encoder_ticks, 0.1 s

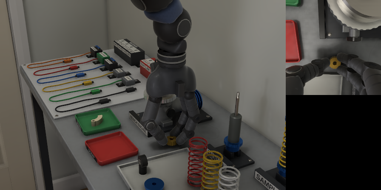R joints 145 -8 -133 115 -24 32 -165, 576 166 29, 1 0 -100, 96 26 1, 14, tips 0 -19 177, 15 17 178, -15 19 177. Torso joints 453. Camera 421 -615 529, 11 89 -45, 99 -12 -1
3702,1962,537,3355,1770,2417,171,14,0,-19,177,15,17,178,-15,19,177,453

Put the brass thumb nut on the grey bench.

3696,1960,538,3358,1767,2406,172,0,0,-8,172,15,9,175,-15,12,175,454
